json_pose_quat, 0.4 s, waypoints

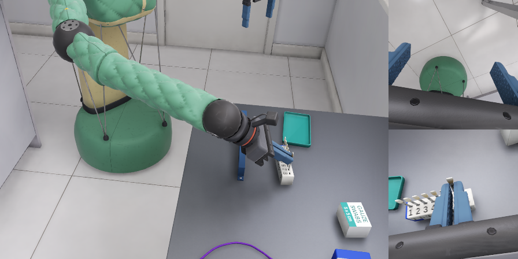R 1167 -269 76, 54 62 -57, 73 -68 -6, 5. L 769 68 213, 0 0 -100, 0 -100 0, 110. Camera 1542 -961 755, -56 55 -62, 68 73 3
{"right": {"position": [1.167, -0.269, 0.076], "rotation": [0.207, -0.820, -0.339, -0.412], "gripper": 0.005}, "left": {"position": [0.769, 0.068, 0.213], "rotation": [0.001, -1.000, -0.001, 0.001], "gripper": 0.110}}

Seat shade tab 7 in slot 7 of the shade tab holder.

{"right": {"position": [1.168, -0.269, 0.074], "gripper": 0.007}}
